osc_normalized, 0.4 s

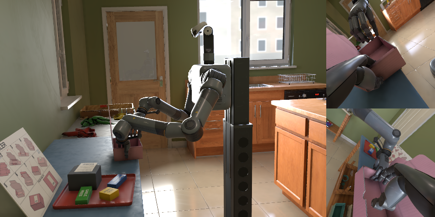R 481 -26 911, 21 16 -96, 45 86 24, 52, tips 17 13 124, 27 81 125, 6 81 125, -16 81 121. L 538 108 825, 0 -12 -99, -4 99 -12, 3, tips 17 -52 119, 26 -72 124, 6 -71 124, -15 -71 120. Base. Camera 486 1763 1351, -9 -98 -16, -99 10 -4

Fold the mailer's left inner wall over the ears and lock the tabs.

[-0.123, 0.249, -0.013, 0.233, -0.121, -0.342, -0.08, 0.000, 0.000, 0.000, 0.000, 0.000, 0.000, 0.000, 0.000, 0.000, 0.000, 0.000, 0.000, 0.000, 0.000, 0.000, 0.000, 0.000, 0.000, 1.00, 0.000, 0.000, 0.000, 0.000, 0.000, 0.000, 0.000, 0.000, 0.000, 0.000, 0.006, 0.000, 0.000, 0.000, 0.000]
